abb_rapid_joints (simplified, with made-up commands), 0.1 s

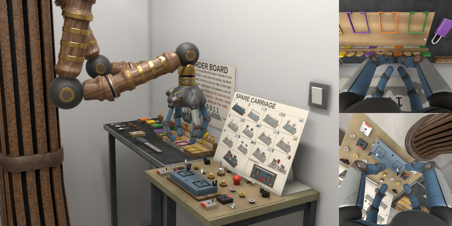R joints 13 -19 -1 130 0 -111 -97, 374 -304 184, 0 0 -100, 10 100 0, 78, tips 0 -49 179, 49 0 179, 0 48 179, -48 0 179. L joints -4 16 -3 82 0 -92 -38, 679 174 105, 9 1 -100, -70 72 -6, 24, tips 0 22 179, 22 0 179, 0 -22 179, -22 0 179. Torso joints 679. Base. Camera -354 -1538 598, 46 86 -23, 88 -47 0
T_ROB_R: MoveAbsJ [13.4,-18.5,-0.8,129.7,-0.2,-111.0,-97.0], v10, fine, tool0;
T_ROB_R: g_MoveTo 77.6;
T_ROB_R: Set_thumb [0.0,-48.9,179.2];
T_ROB_R: Set_index [49.1,0.2,179.1];
T_ROB_R: Set_middle [0.4,48.3,179.2];
T_ROB_R: Set_ring [-48.3,-0.1,179.0];
T_ROB_L: MoveAbsJ [-4.2,15.5,-3.4,82.1,-0.2,-92.3,-38.2], v10, fine, tool0;
T_ROB_L: g_MoveTo 23.7;
T_ROB_L: Set_thumb [0.0,21.6,178.7];
T_ROB_L: Set_index [22.0,0.3,179.1];
T_ROB_L: Set_middle [0.1,-21.6,179.2];
T_ROB_L: Set_ring [-21.8,0.3,178.6];
Set_torso [679.3];
Set_base [0.0,0.0,0.0];

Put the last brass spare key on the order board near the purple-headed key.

T_ROB_R: MoveAbsJ [13.3,-18.5,-0.8,129.7,-0.2,-111.0,-97.0], v10, fine, tool0;
T_ROB_R: g_MoveTo 78.4;
T_ROB_R: Set_thumb [0.0,-48.8,179.1];
T_ROB_R: Set_index [49.0,0.2,179.2];
T_ROB_R: Set_middle [0.4,48.6,179.3];
T_ROB_R: Set_ring [-48.3,0.0,179.2];
T_ROB_L: MoveAbsJ [-0.2,15.1,-1.8,82.6,-0.1,-91.3,-43.8], v300, fine, tool0;
T_ROB_L: g_MoveTo 23.5;
T_ROB_L: Set_thumb [0.0,21.4,178.7];
T_ROB_L: Set_index [22.1,0.3,179.1];
T_ROB_L: Set_middle [0.1,-21.8,179.2];
T_ROB_L: Set_ring [-21.9,0.3,178.6];
Set_base [0.0,-0.1,0.0];
